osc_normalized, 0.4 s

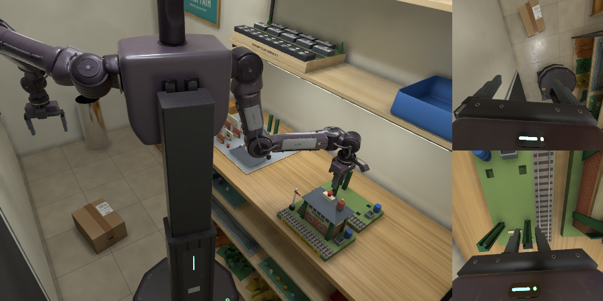R -53 -637 86, -1 -1 -100, -31 95 0, 31. L 436 462 208, 0 0 -100, 0 -100 0, 110. Base. Camera -814 142 941, 76 -28 -59, -31 -95 5

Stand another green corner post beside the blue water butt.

[-0.004, -0.001, 0.113, 0.000, 0.000, 0.000, 0.45, 0.000, 0.000, 0.000, 0.000, 0.000, 0.000, -1.00, 0.000, 0.000, 0.000]
